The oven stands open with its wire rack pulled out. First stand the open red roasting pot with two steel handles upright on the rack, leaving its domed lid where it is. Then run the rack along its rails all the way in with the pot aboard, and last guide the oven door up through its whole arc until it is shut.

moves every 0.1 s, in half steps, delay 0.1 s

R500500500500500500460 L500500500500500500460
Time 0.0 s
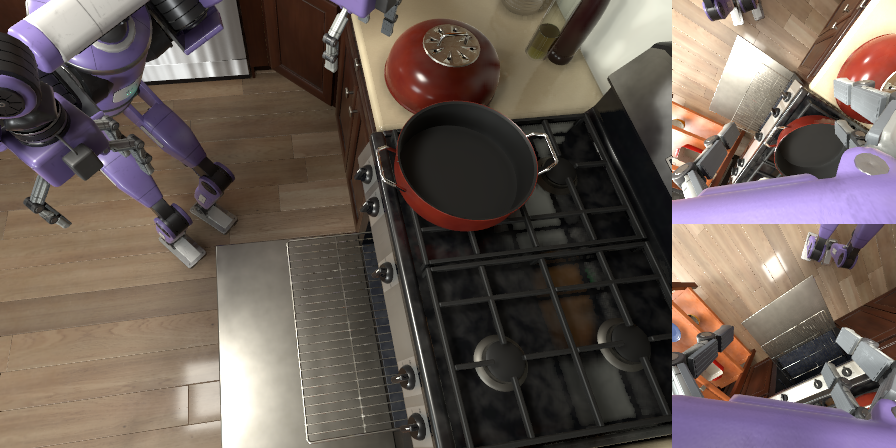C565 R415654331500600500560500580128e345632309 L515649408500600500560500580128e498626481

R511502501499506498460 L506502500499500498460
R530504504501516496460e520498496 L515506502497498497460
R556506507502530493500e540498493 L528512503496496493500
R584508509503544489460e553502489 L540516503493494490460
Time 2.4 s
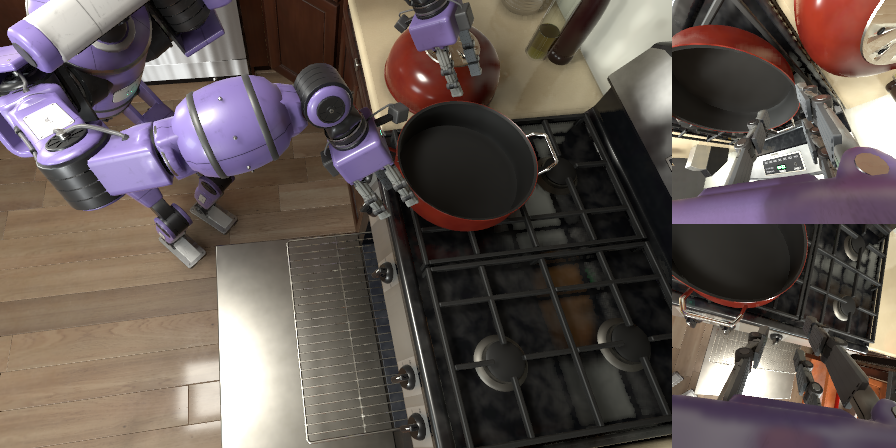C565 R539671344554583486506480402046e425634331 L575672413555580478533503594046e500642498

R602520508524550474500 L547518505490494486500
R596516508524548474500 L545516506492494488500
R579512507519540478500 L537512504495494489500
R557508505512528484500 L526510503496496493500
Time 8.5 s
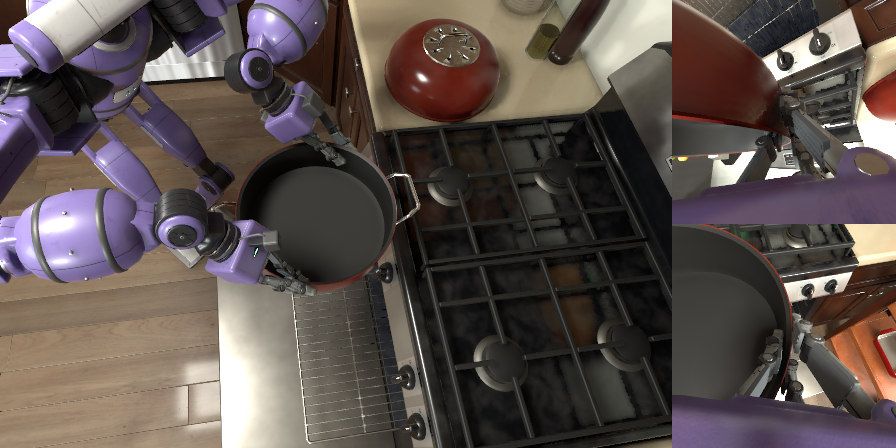C565 R487691303566574485471506404005e363644302 L505691373567572481520506598005e504634458

R419550465494498502500 L411548465e489504403
R427562469 L418560469e488516406
R437576474 L431574476499500502500e486526413
R447586482495500504500 L441586481499498502500e490538420
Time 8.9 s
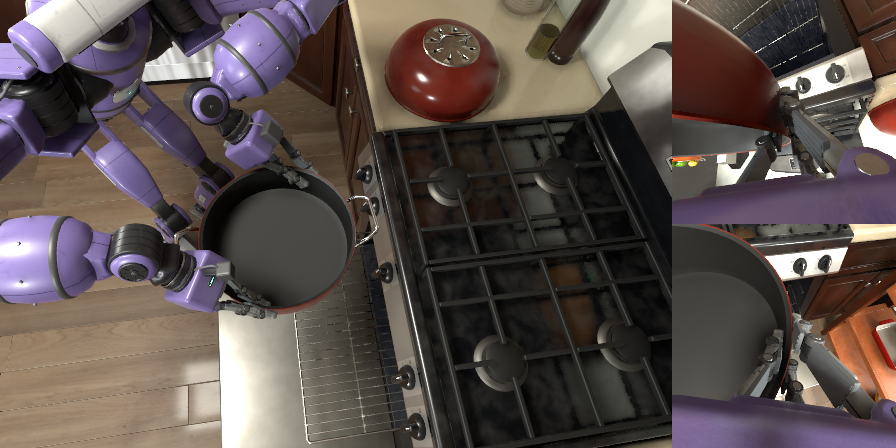C565 R472703296566574486473506404005e349648302 L489703367567572482519506598005e502636441

R459596489 L453592488e492554427
R472600496497500503500 L465596495e496562441
R482604501 L477600500e497564453
R489604505 L485602504500500500500e499564461
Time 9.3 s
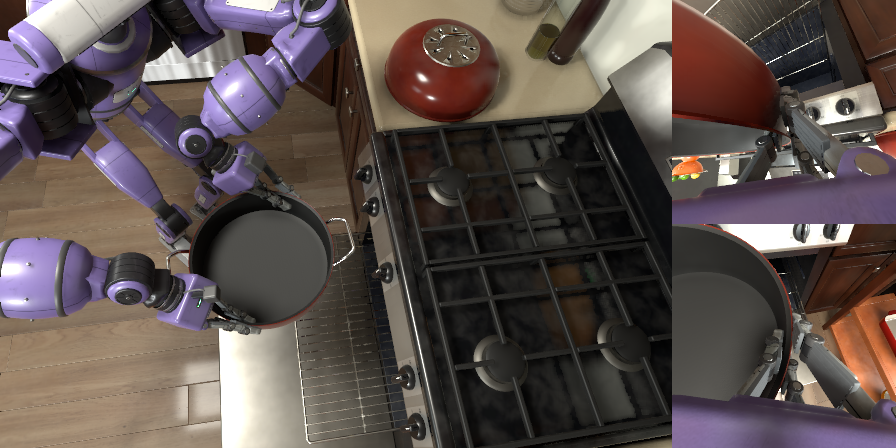C565 R464728294566574486474506404005e344654301 L480728364567572483518507598005e500651423

R496606507 L490602507
R498606509497500503500 L494602510
R500604508 L496602509
R501606510e544548486 L496602509
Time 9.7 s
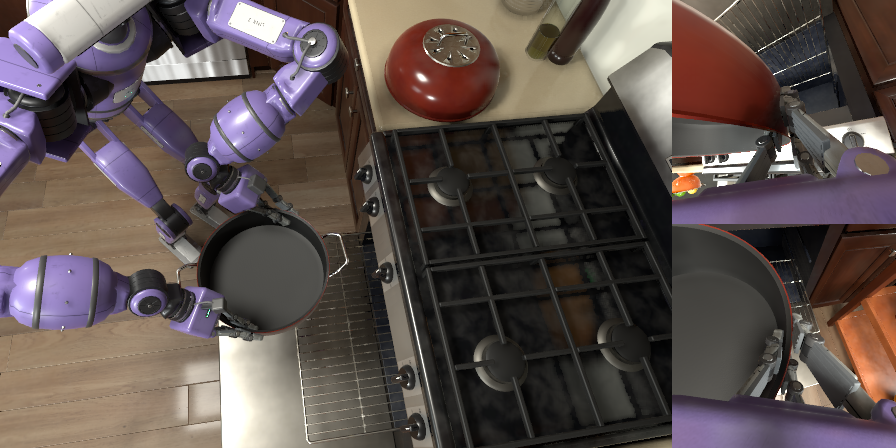C565 R463752295566574487474506404005e351662298 L479752366567572483517507598005e500667417

R501606510 L497602511500500500500
R503606512 L499602511e487572485
R508606514497500503500e530592496 L504602513500500500500e490570493
R516604514e523608502 L511600516e492570500
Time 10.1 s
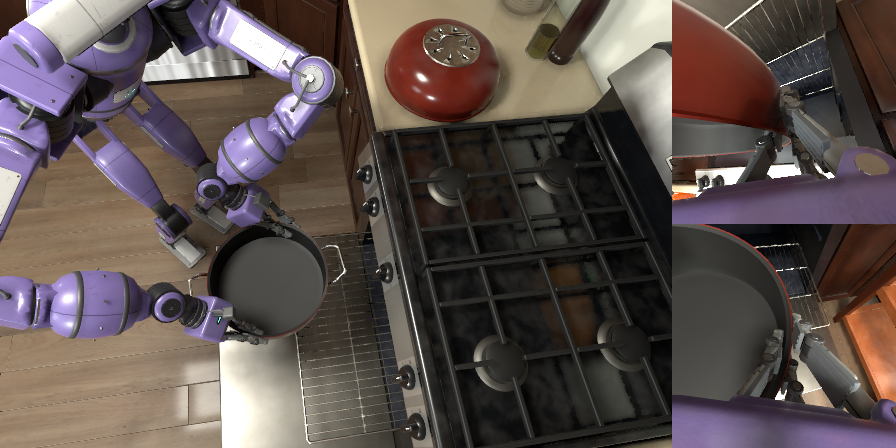C565 R464773297566574487475506403005e356673297 L480773368567572484517507598005e499680414

R526602518497500503500e526614509 L519598517500500500500e494566508
R537596519e530616517 L530594518500498500500e496560514
R548590524494500502500e536616525 L540588524e499552519
R560584527496498501500e543614534 L549582528499498498500e501546525
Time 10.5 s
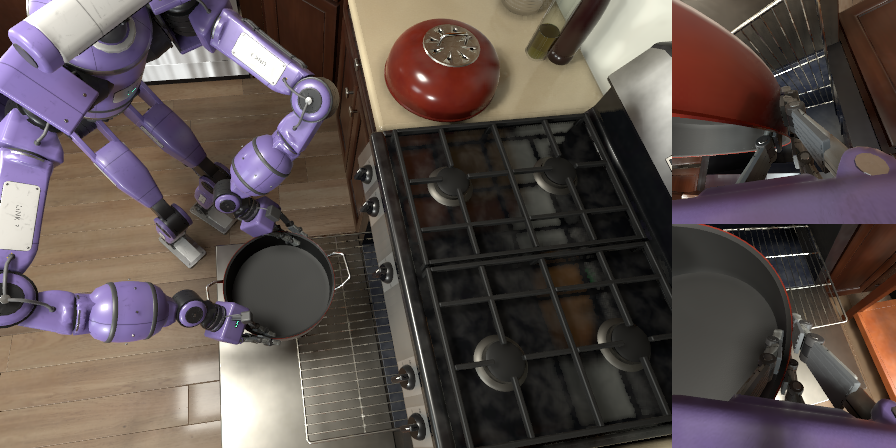C565 R472798301566574488476505403005e364703300 L487798372567572485515507599005e498698417

R570574528e557600540 L560570529499498498500e504536530
R577566530497498503500 L569562530500498500500e509526533
R588554531 L576550533500496500500
R595544533496498501500 L583540535
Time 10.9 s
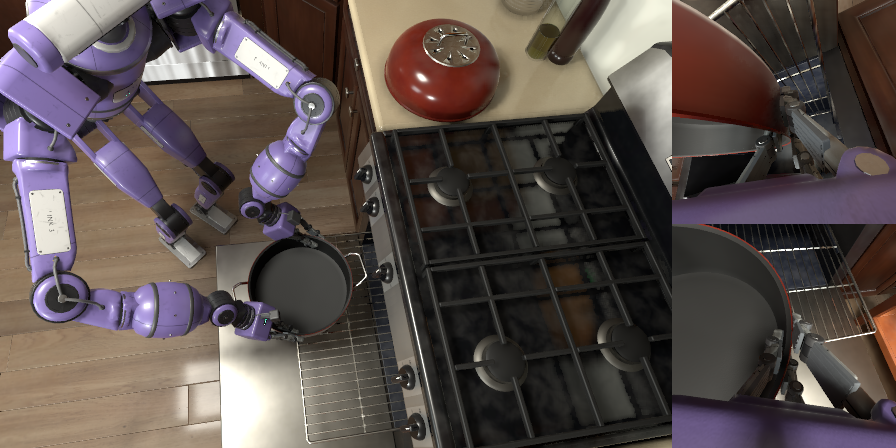C565 R489813307566574490479505402005e379719308 L501814378567573487513507599005e499704424

R599534532496498501500 L586530534499496498500
R600526532496498501500 L586522534499496498500
R599518532496498501500e611508556 L586514532499496498500
R592510530494498502500 L582508531499496498500
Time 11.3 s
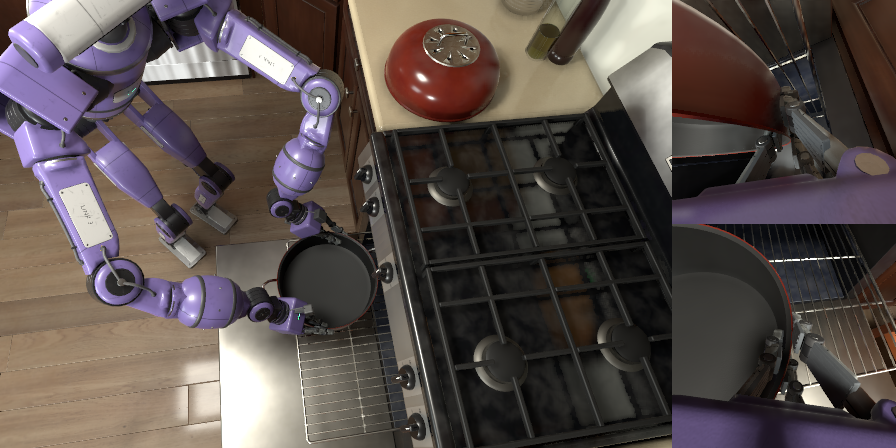C565 R508820313567574492482506402005e396724315 L518820384568572489510506599005e502706430

R573502523494498502500 L563500524
R549500517 L540496518
R525498507 L521494507
L507492502499500498500
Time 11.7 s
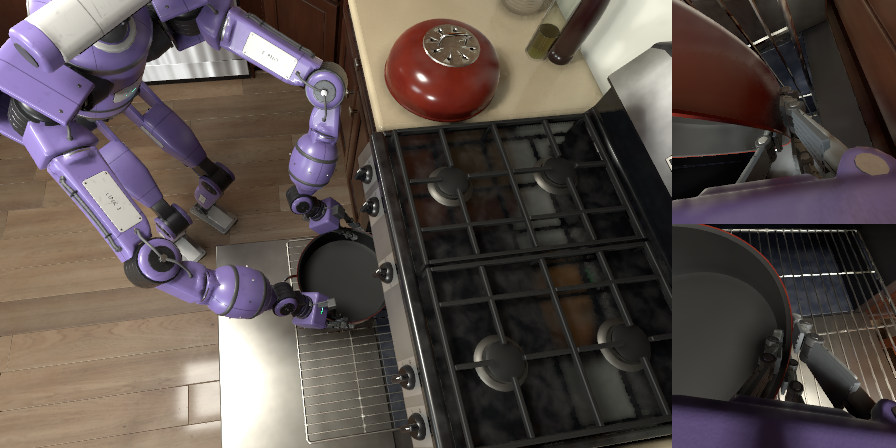C565 R521822317567574493484505401005e415723326 L530822389568572489508507599005e504705436

hold
hold
R504508501 L502502499
R504520501 L502512499502500499500
R505526503497500503500 L501518502
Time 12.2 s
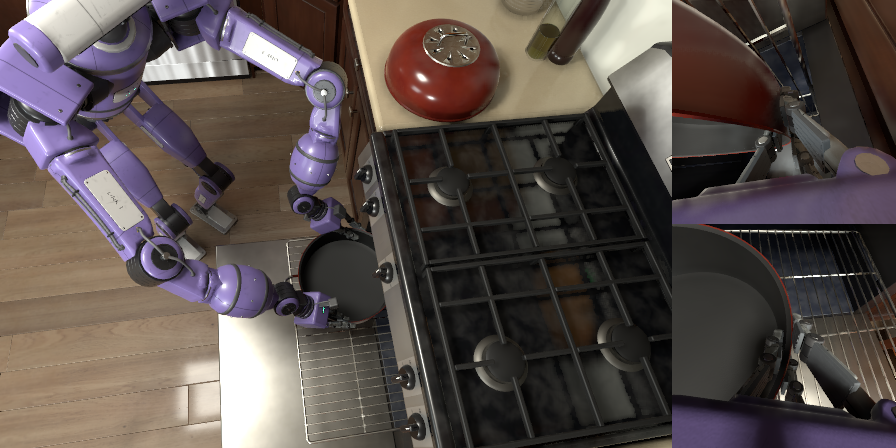C565 R521823317567574493484505401005e416723328 L531824389568572489508507599005e503707436

R505528503497500503500 L502518499
R502530508497500505500e550496544 L502516501
R505522503497500503530e555488549 L502516499500500500530
R510506497e539490535 L503506497
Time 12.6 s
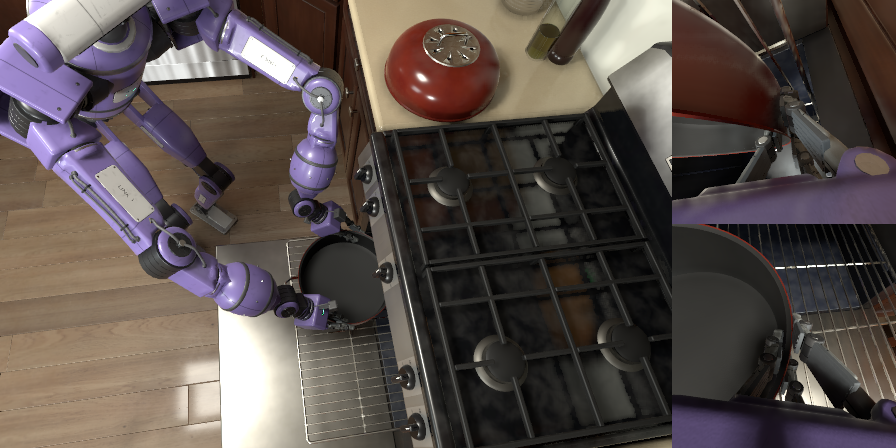C565 R521829317567574493483506402005e424722336 L531829389568573490508506599005e501711435

R506506500e517498516
Re507502509
L501502502
hold
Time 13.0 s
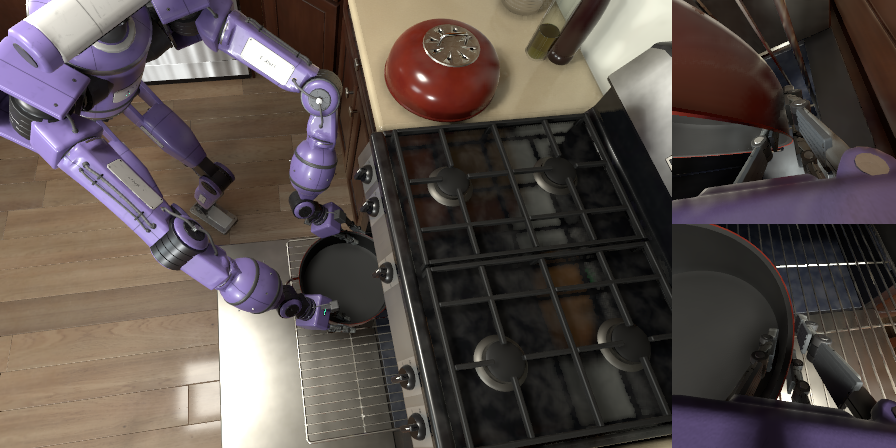C565 R522830317566575493484505401036e426722338 L531830388568573489508507599030e501711435

R499500498
hold
hold
hold
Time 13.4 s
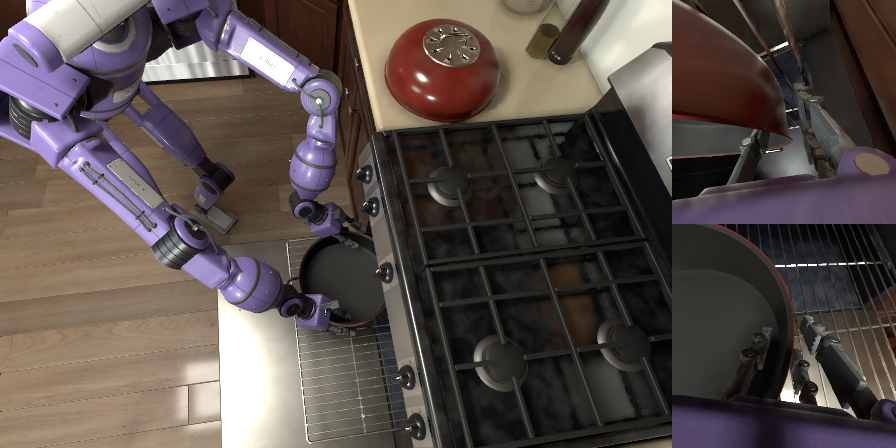C565 R522830317565575492483504401036e427722338 L531830389568573490508507599036e501711435

R492502509502500501500e476510482 L498492501
R493490504500500500500e452518464 L496484501
R495478495e452516464 L494480502
R498472492e462504469 L494480502
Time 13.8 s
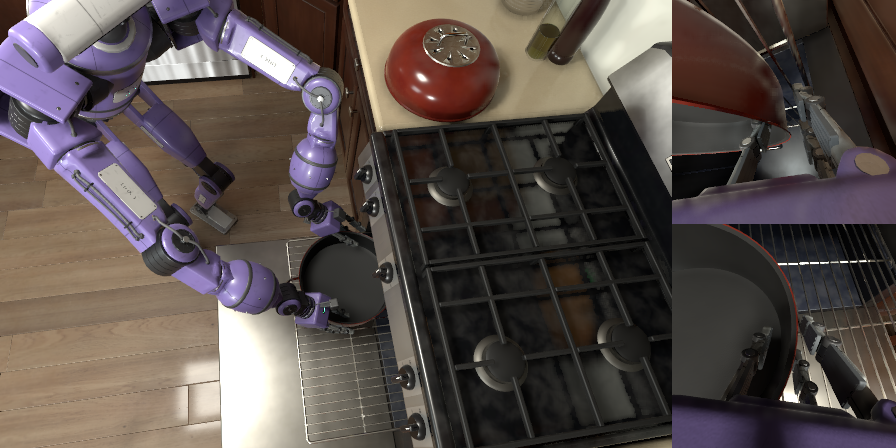C565 R521828317565575492483503401036e419725332 L530827389568573490508506599036e502709436

R488462503e454496457 L490464501
R480440504501500498464 L480440502e516452499
R473430499501500496500 L473424499
R470438502499498496500 L469420500502498499500
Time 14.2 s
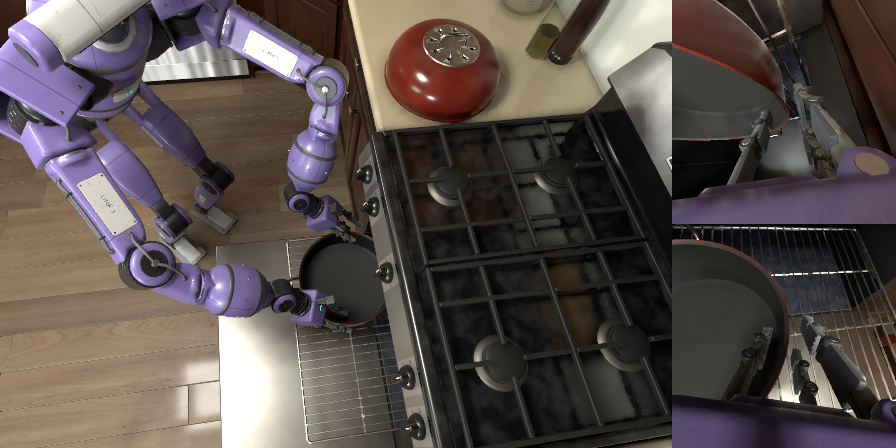C565 R517816317566575492483504401036e407722321 L526815389568573489508507599036e506699436

R466452504498496492500 L465418500
R458464506499494488500 L459414495502498499500
R452472505499494484500 L454410492
R451474503499494484500e413530485 L452410491502498499500e502442487
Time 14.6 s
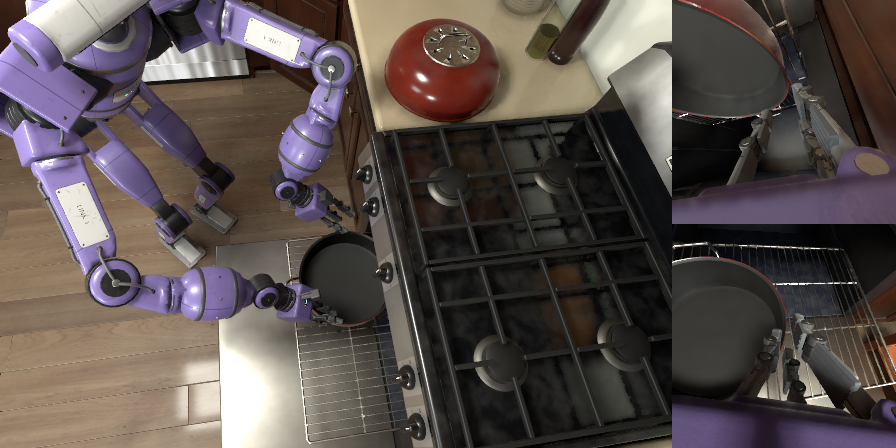C565 R508807318572569492487503401000e391723313 L517796388568573491507506600036e509687437

R451478503498494484500e412536496 L452412493504496499500
R451480503497494482500e411536502 L454410492
R452482505497494482500e413538510 L454408492502498499500
R453484509498494484500e416542520 L452410493502496499500
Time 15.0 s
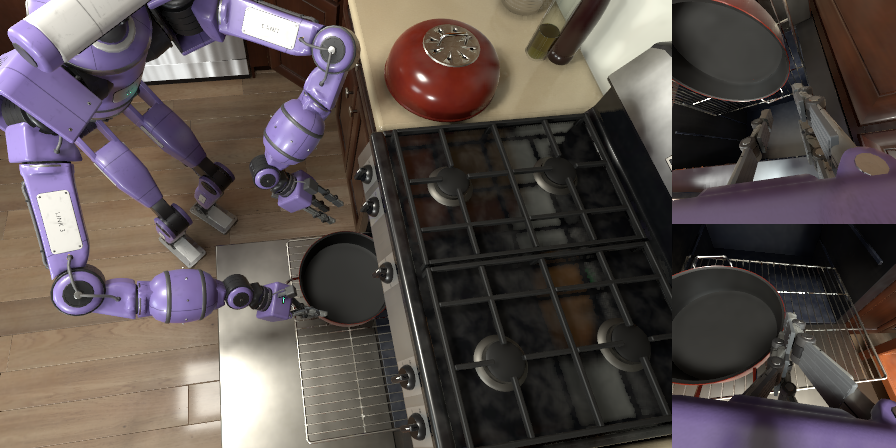C565 R499802318579560494491502400000e376729313 L508778387568573493506505600036e509677435

R453486509498494484500e418542527 L452410491504496499500
R451488512499494484500e421540531 L452410491
R452492514499494484500e426536531 L452410491502498499500
R452496516499494484500e433532534 L452410493502496499500
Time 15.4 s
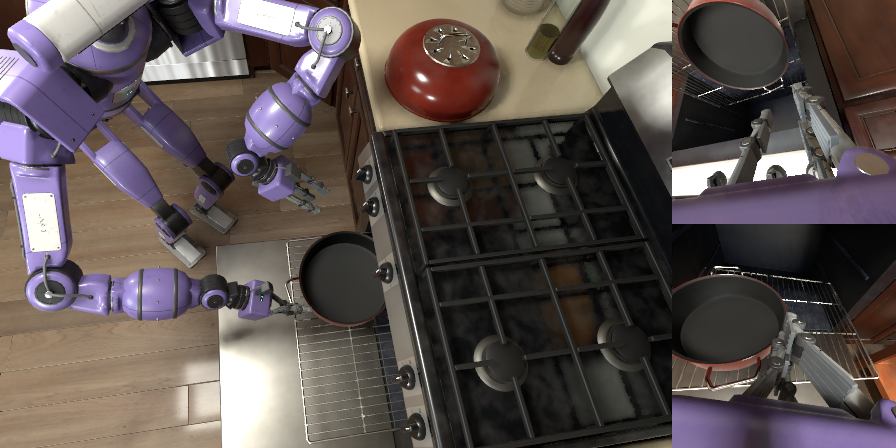C565 R487797320587549496496500400000e355738319 L496756385568573495504503600036e507662432

R453498517499496484500e437528534 L452408491504496499500
R454498519500496485500e441524533 L452408491
R456500521500494485500e445520532 L452410491502498499500
R456502521501494483500 L452410491502498499500e464424475
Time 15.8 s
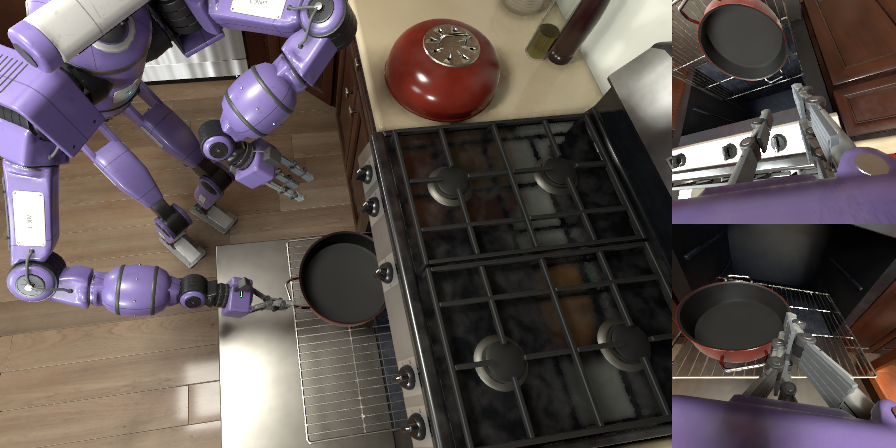C565 R477796324592539500500500400000e342743325 L485736384569573497502502600036e502650428

R458504520501496483500 L454414492503496497500e456416471
R459504518500496485500 L456418492e461430480
R469504515501496489500 L465436493502498499500e473450491
R480502510500498494500 L476456494e482470495
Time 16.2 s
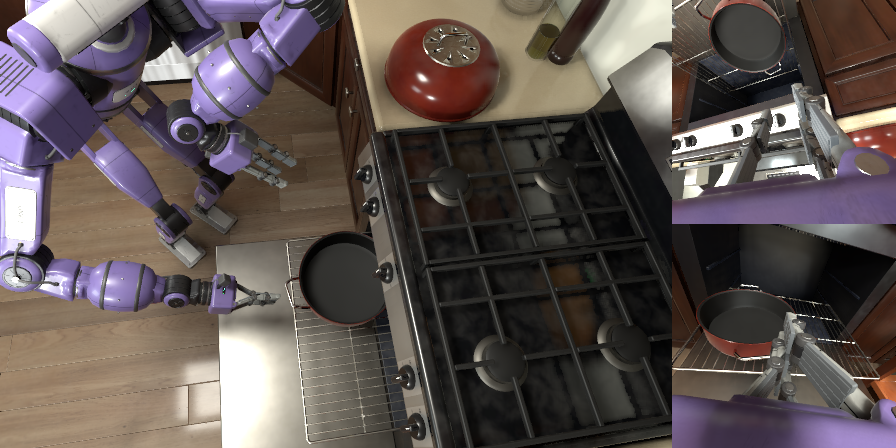C565 R469797328596529503503500400000e333744331 L476718382570572499501501600036e495634425

R491502505 L489476497
R497500503
L500498500
hold
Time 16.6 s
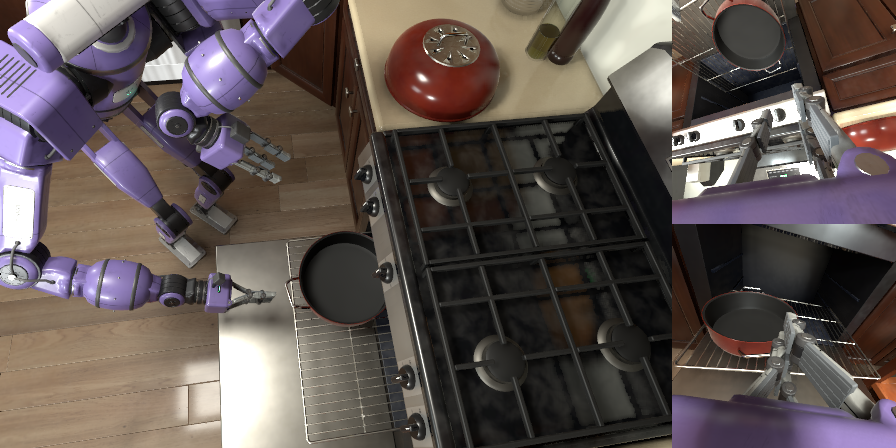C565 R468797329596528503503500400000e332745332 L474715382570572499501500600036e493632424

L499500498
hold
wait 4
R500504500 L500504500
R500514500e502506493 L500512500e514532498
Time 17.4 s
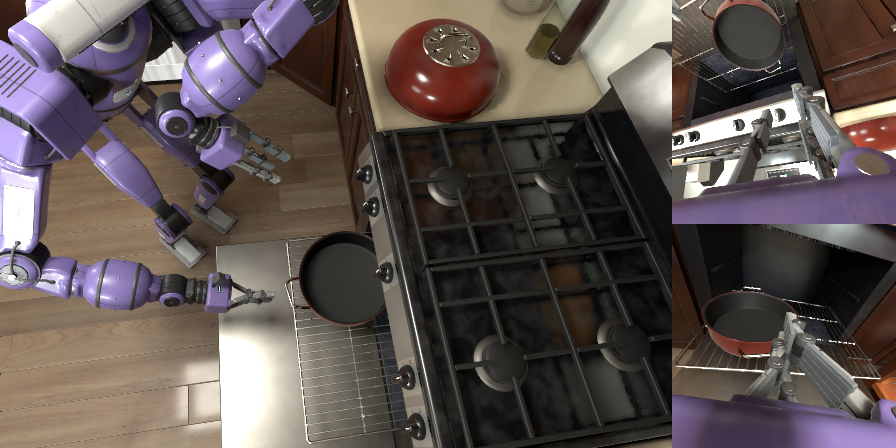C565 R468797329596528503503500400000e332745332 L474715382570572500500500600036e493633424

R498526501e503516489 L500524500e522560498
R498536501e502528491 L502536499502500501500e524574495
R500544500e504534493 L502544499e523580492
R500554500e508536491 L500554500e521586488
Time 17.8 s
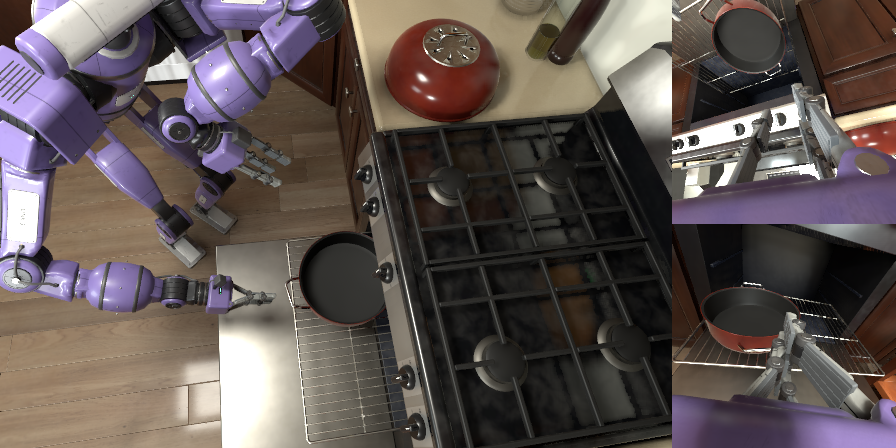C565 R467802329596528503503500400000e332748330 L474720382569572500501499600036e497643423

R500548500e506536492 L500550500e518576489
R500540500502500499500e502536493 L500542500e514564492
R500538500e500538494 L500538500e512560492
R500544500e502540493 L500544500e514564490
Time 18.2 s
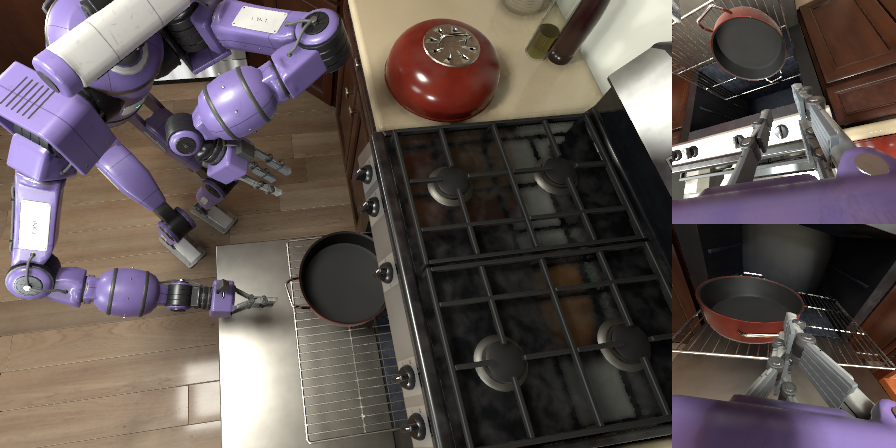C565 R467814329596528503503501400000e334759328 L474732382569572500501499600036e502664421

R500546500e502540493 L502546499e511562488
R500540500e501540496 L502540499e509552489
R500538500e499538496 L500538500e507542490
R500536500e498538494 L500536500e505536488
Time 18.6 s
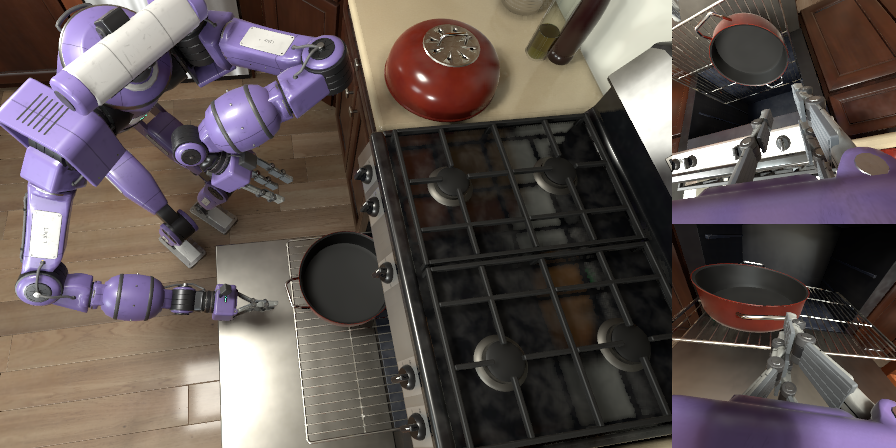C565 R467824329596528503503501400000e334767327 L474742382569572500501499600036e504676418

R499540498e500540494 L500540500e505536488
R499538498e498540494 L500538500e505536488
R502536499e498540494 L500538500e505536488
R502538499e500542494 L500538500e504536486
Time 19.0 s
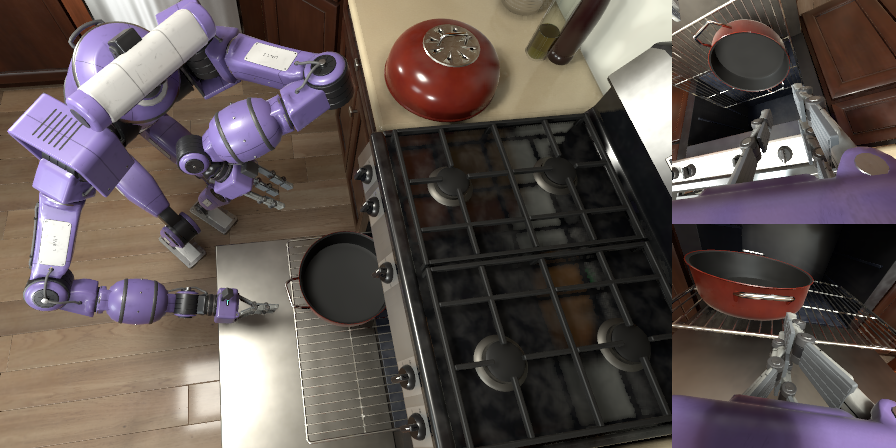C565 R467832329596528503503501400000e334776325 L474750382569572500501499600036e505684416

R500540500e500542494 L500540500e504536486
R500534500e496540495 L500534500e502532487
R500524500e493540498 L498524501e503526489
R502512499498500499500e495526497 L498512501e502516493
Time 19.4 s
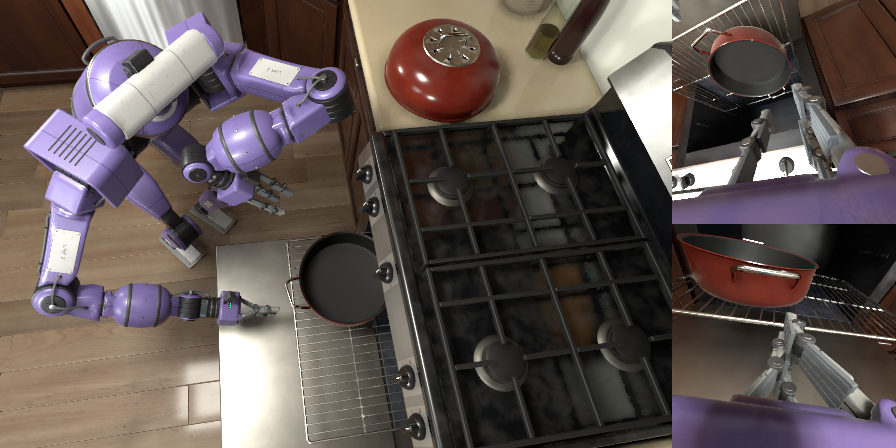C565 R467840329596528503503501400000e333785324 L474759382569572500501499600036e506691413

R502502499
L500498500498498499500
hold
L500504500
